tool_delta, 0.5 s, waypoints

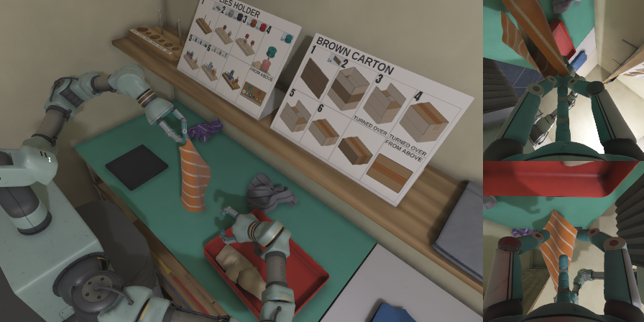R 9 893 583, -54 62 57, -84 -39 -37, 50, tips 0 -33 147, 28 16 147, -28 17 146. L -151 688 767, 67 65 -35, 69 -38 62, 0, tips 0 8 147, 5 -5 149, -5 -5 148. Base. Camera 1043, 4 71 70, 100 -6 0

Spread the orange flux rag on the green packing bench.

R500500500500500500501t500500500i500500500m500499500 L475511478502494497541t500472481i465523466m532521469 B500500500
